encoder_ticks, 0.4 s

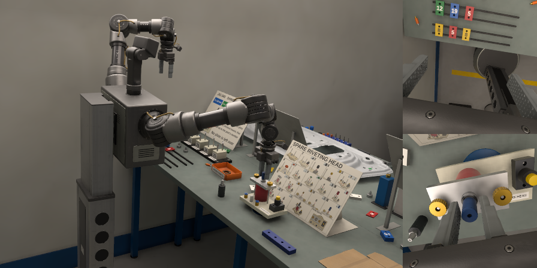R joints 118 38 -127 99 -68 18 -39, 542 -339 159, 0 0 -100, 10 -100 0, 28. L joints -7 147 25 102 -84 57 122, 389 419 462, 0 0 -100, 0 -100 0, 110. Torso joints 747. Base. Camera -649 -1840 961, 47 82 -32, 88 -47 7
3390,2484,602,3170,1274,2258,1606,28,1966,3718,2332,3206,1094,2693,3441,110,747,0,0,2048

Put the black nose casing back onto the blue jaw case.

3405,2483,606,3170,1263,2270,1604,36,1966,3717,2332,3207,1094,2693,3441,110,747,0,0,2048
